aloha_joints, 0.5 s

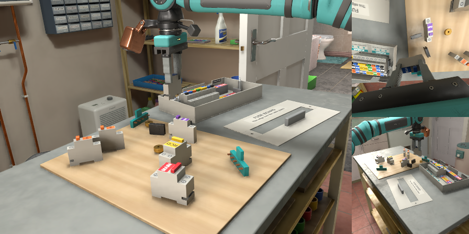R joints -13 23 63 0 94 -1, 863 185 164, 0 0 -100, -25 97 0, 42. Base. Camera 235 829 377, 65 -67 -35, -73 -68 -6
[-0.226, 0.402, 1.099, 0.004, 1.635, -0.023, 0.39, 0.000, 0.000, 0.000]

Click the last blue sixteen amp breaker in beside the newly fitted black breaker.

[-0.060, 0.416, 1.076, 0.001, 1.646, -0.804, 0.30, 0.000, 0.000, 0.000]
